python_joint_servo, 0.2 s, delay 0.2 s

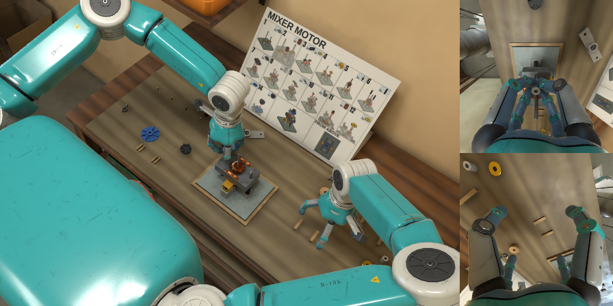R joints 102 69 -115 109 103 -59 -54, 439 -309 120, 1 0 -100, -26 96 0, 114, tips 0 -64 123, 64 0 123, 0 64 123, -63 0 123. L joints 107 24 -97 90 -71 68 126, 414 -10 156, 0 -1 -100, 70 71 0, 7, tips 0 9 123, 10 0 123, 0 -12 122, -11 0 122. Torso joints 500. Base. Camera -55 -352 1034, 45 31 -84, 64 -77 6
right.servo_j([1.784, 1.200, -2.009, 1.894, 1.795, -1.026, -0.951])
right.gripper.move(0.114)
right.move_thumb(0.000, -0.064, 0.123)
right.move_index(0.064, 0.000, 0.123)
right.move_middle(0.000, 0.064, 0.123)
right.move_ring(-0.063, 0.000, 0.123)
left.servo_j([1.876, 0.416, -1.693, 1.565, -1.232, 1.185, 2.206])
left.gripper.move(0.007)
left.move_thumb(0.000, 0.009, 0.123)
left.move_index(0.010, 0.000, 0.123)
left.move_middle(0.000, -0.012, 0.122)
left.move_ring(-0.011, 0.000, 0.122)
torso.move(0.500)
base.move(0.000, 0.000, 0.000)

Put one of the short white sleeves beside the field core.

right.move_middle(0.000, 0.063, 0.123)
right.move_ring(-0.064, 0.000, 0.123)
left.servo_j([1.839, 0.391, -1.721, 1.556, -1.267, 1.148, 2.215])
left.gripper.move(0.000)
left.move_thumb(0.000, -0.004, 0.115)
left.move_index(-0.009, -0.002, 0.111)
left.move_middle(-0.001, 0.007, 0.111)
left.move_ring(0.008, -0.001, 0.110)
